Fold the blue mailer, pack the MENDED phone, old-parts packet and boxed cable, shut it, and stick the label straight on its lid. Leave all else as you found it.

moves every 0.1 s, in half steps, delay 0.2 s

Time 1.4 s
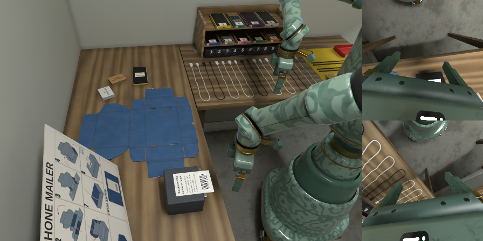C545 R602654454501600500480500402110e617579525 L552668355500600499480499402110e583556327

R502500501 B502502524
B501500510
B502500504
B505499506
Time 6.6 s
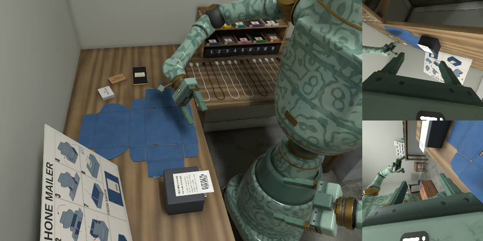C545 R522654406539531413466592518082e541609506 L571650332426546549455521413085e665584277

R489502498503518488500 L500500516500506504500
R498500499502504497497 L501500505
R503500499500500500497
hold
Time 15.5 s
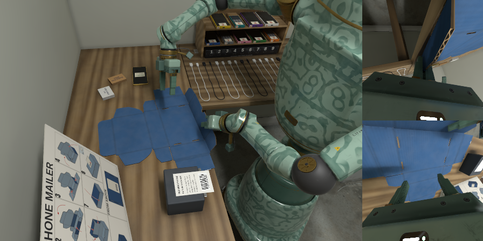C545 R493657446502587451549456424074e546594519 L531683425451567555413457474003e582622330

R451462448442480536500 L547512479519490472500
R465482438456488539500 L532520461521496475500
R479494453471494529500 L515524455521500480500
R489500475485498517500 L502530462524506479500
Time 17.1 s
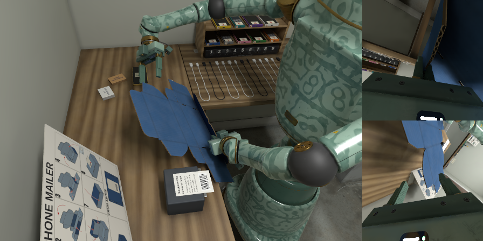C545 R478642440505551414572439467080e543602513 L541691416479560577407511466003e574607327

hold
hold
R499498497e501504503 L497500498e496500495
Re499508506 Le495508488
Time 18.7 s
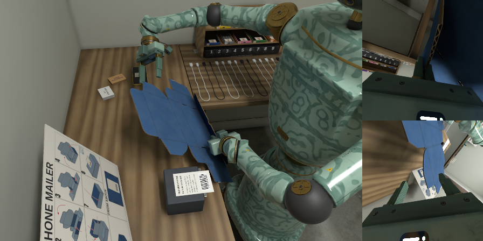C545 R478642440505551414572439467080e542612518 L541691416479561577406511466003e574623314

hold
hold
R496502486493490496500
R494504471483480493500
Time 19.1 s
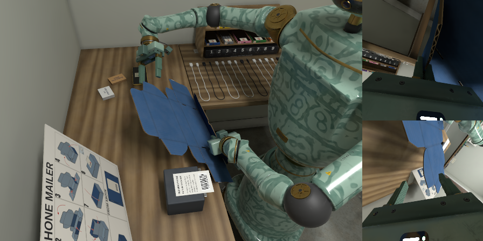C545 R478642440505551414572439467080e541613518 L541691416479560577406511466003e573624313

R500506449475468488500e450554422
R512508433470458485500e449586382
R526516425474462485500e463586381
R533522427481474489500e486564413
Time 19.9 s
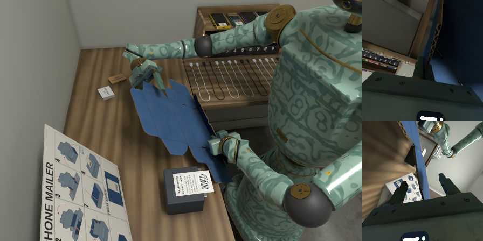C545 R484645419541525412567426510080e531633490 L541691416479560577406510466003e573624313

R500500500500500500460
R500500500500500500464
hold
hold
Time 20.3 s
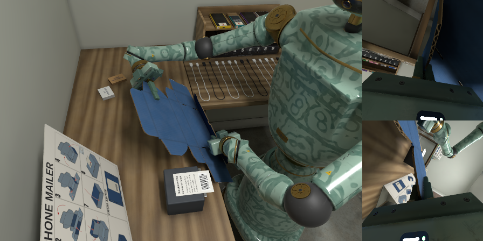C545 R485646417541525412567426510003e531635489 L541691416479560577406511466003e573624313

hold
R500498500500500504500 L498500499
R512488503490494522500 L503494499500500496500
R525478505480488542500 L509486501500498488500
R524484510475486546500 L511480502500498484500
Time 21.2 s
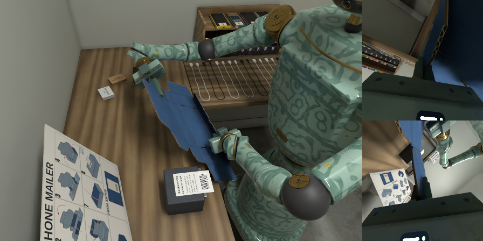C545 R489643419542522412583452528003e535638491 L543688416484563576409520465003e570617314

R523540532474498529500e537540503 L503474502475498527500
R535538535477502531500e553548512 L501480503472502539500
R549532535478506534500e570552523 L500488500473504549500
R568524538477506542500e590554529 L503494499476506549500
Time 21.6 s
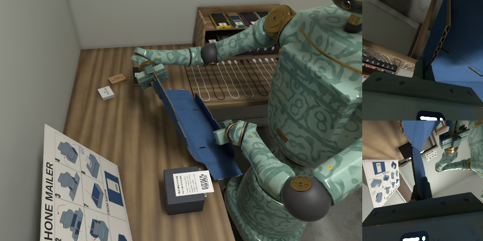C545 R491648425541512409590479538003e540644491 L545684416479573565408507462003e571619314

R586518539476506553500e607558528 L503496499481506544500
R594522534477502556500e609554515 L503500499487504534500
R590530529479500552500e601544501 L501502498493502524500
R570532520486498536500e576530496 L498502499496500514500
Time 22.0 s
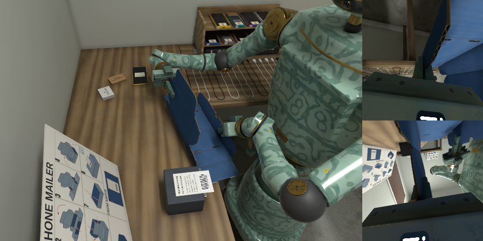C545 R504653434531509406593517533003e558656497 L546682417457572555410471468003e572626316

R547528511492496518500
R516514500498496499500
R492500493506496482500 L496500500
R457484482514498457500 L496500500502498497500
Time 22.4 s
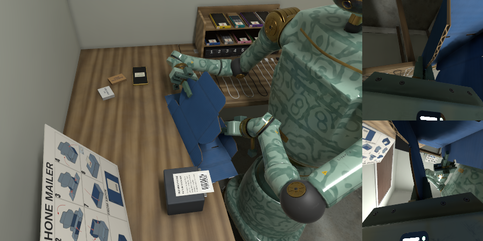C545 R518658439527508404583548527003e575663497 L547682417450569552413460471003e573629317

R427476471521500436500 L494500499503498495500
R406482466526500425500 L494500499502500492500
R402494466527502426500e393448481 L494500499502500492500
R415508471523502437500e410456468
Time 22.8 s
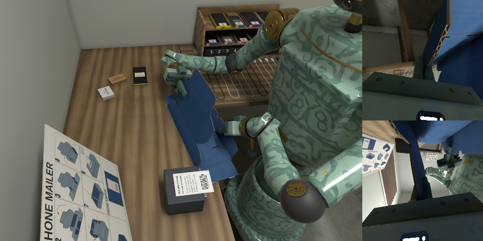C545 R510655436531508405592524532003e564658499 L546682417452570553412462470003e573628317

R435514480519502451527e431466467 L497502501499500502500
R457512498514502469500e458482469 L498502508
R475504515508502486500e479494476 L496500519
R485500533519498499500e485484498 L494498529
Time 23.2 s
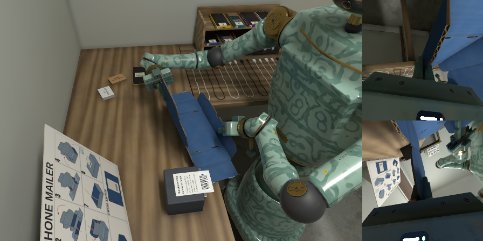C545 R493655430535507407591476533017e545648493 L546682416454571554411465470003e573627316

R490500545532494509500 L491500539500502500500
R487500555541492513500 L485500545500504500500
R485500561543492514500 L484500546500506500500
R483500562541492513500 L478500557502508501500
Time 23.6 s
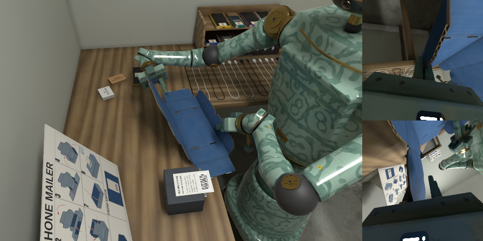C545 R489655436537519409590469530030e540644493 L544683422454570554411465470003e571628322

R483500562538494511485 L474504548500508500500
R487498541528498507500 L485500526500506500500
R494498522518498506484 L491500511500504500500
R497500512
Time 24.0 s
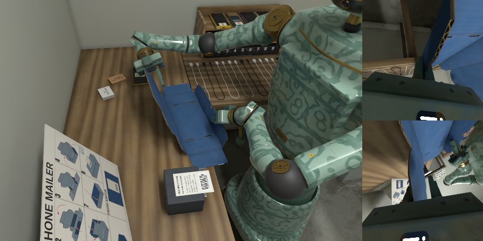C545 R485656449539548421592469526016e536634499 L540683432457570556410465475003e567627330

R499502506504500500500 L497500501498500499523
hold
hold
R503498499
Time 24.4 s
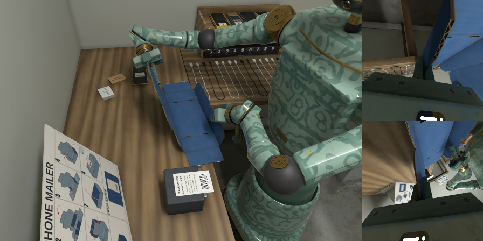C545 R484656452538555425592469524003e535632500 L539683433458570557409465477010e566625332

hold
L509490493
L516476481
L524454459500498500500e500468456
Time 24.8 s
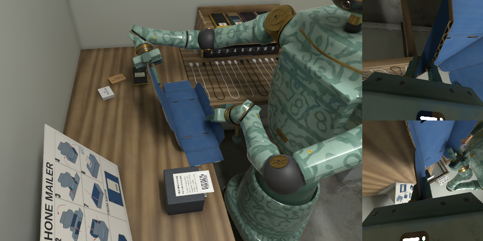C545 R484656452538555426592469524003e535631500 L538683433458571557409465477026e566625332

L528438436500494496494
L508446412503484483500
L476466395505470468485
L457480391506464462500
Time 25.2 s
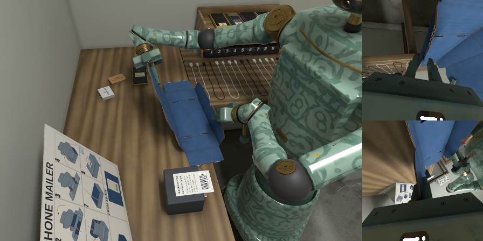C545 R484656452538555426592469524003e535631500 L543674425458571556409466475024e567619323

L453486398506464462491
L461490424504472473500
L474494450504480481500
L488498477
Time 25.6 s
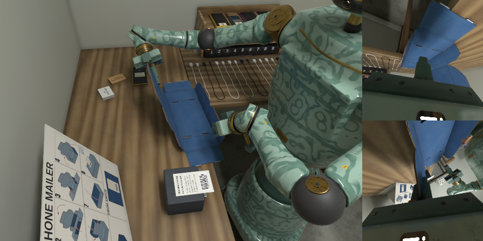C545 R484656452538555426592469524003e535631500 L536669403464579550413490452000e572608307

L496498491499496497500
hold
hold
L484504491503486495500
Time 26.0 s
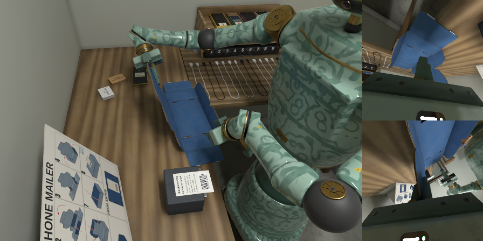C545 R484656452538555426592469524003e535631500 L533668396466581548417498444000e574605303

L465508480506470490500
L439514466510450483500e497508505
L414518457512434479500
L393520461510446483500
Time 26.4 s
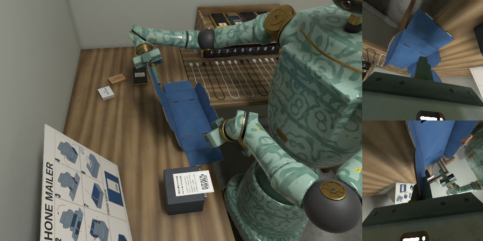C545 R484656452538555426592469524003e535631500 L529669394464581546423502436000e574606303

L383522474506468490500
L399526494
L424532511500496500500
L454540531
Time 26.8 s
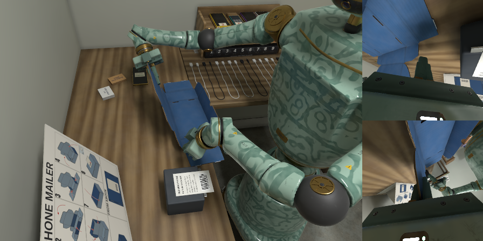C545 R484656452538555426592469524003e535632500 L508673386459583537452515413000e571608309

L479544543
L510530543
L535510532499502502500
L554492522501512503500e506492482
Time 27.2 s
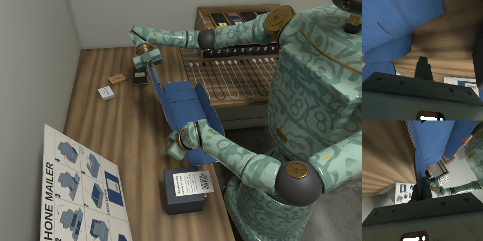C545 R484656452538555426592469524003e535632500 L496682392459583537454516413000e566614320

L562484520504528505500e511488469
L559482525506552510500
L551486535510572515500
L538490546508582518500
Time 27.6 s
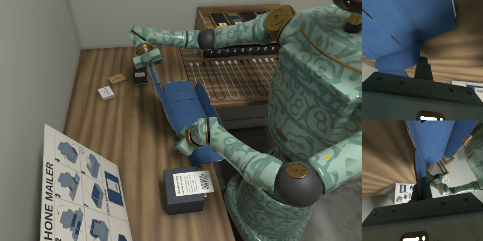C545 R484656452538556426592469524003e535631500 L506681397461582541446515418000e567614318

L524492554501580522500
L510496562493560519500
L499502564485536514500
L487506555484516507500
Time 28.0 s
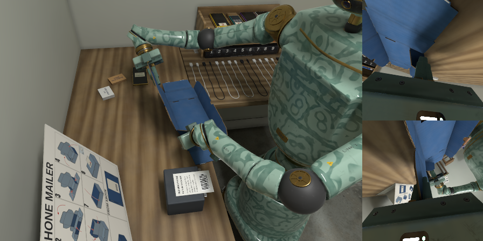C545 R484656452539556427592469525003e535631500 L514679406480577561409509459000e568617318

L482506538489504503500
L496504511
L516502484502500501500
L542504455510500503500
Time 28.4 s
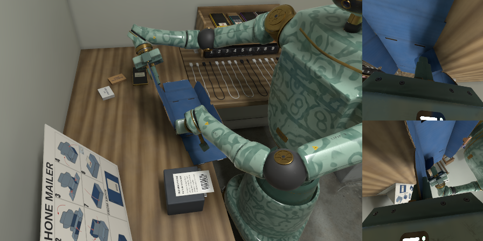C545 R484656452538556427592469524003e535631500 L512680417485581557403500475000e564617331

L565506436514500504500
L584502431517500503500e555510391
L597500434517500503500
L607500440514500504500
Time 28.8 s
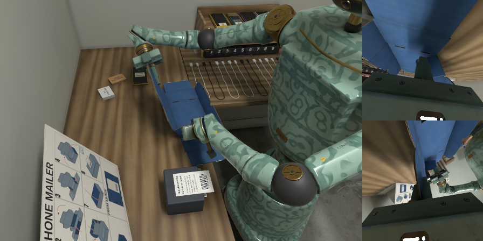C545 R484656452538556426592469524003e535631500 L520681410484578561403500474000e568619319

L613502450512500503500
L611510488511500502500
L600522531
L551522560
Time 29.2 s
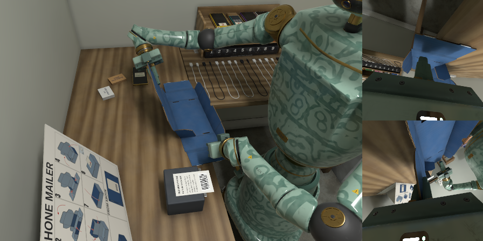C545 R484656452538555426592469524003e535631500 L541682397481570568403500474000e584622298

L495514569
L455500541498500499500
L439488506496500500500
L432484490492500498500
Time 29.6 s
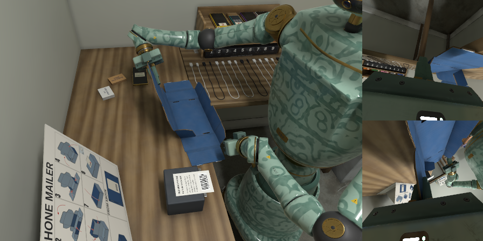C545 R484656452538556426592469524003e535631500 L553686407481569570403500474000e586632302

L432488497490500497500
L437486516488500497500
L445486535486500496500
L464484553486500496500
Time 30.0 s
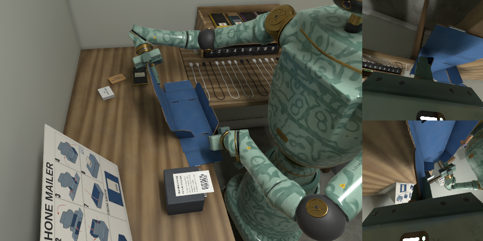C545 R484655452537556426592469523003e535631500 L539683408483572567403501474000e577624307

L484486563485500498500
L500492556489500498500
L507496539492500498500
L510500506494500499500
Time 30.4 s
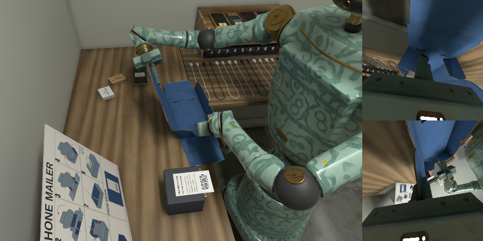C545 R484656452538556426592469524003e535631500 L530681418485580559403501475000e567618322

L512500472
L518504429496500500500
L527506398494500499515
L545512387494500499500
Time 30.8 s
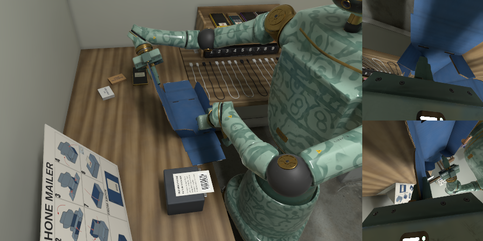C545 R484656452538556426592469524003e535631500 L532680420486582555403500475000e565616324

L565518392496500500537
L581522406
L588526417498500499533
L574534437
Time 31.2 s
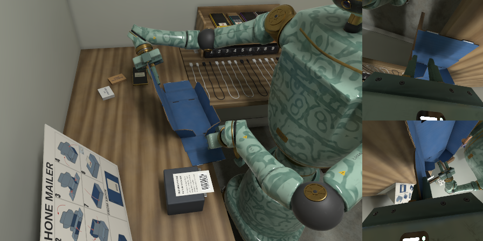C545 R484656452538556426592469524003e535631500 L541683398486584552403499474039e575615305

L553542457501500498537
L526544480
L505540496
L498526503
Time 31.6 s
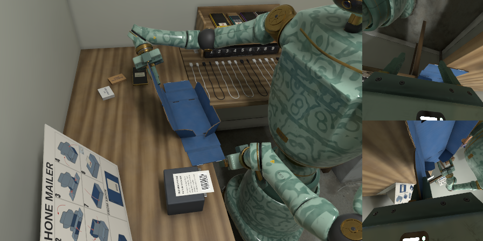C545 R484656452538556426592469524003e535631500 L556690384486584552403500474101e588619292

hold
hold
hold
hold
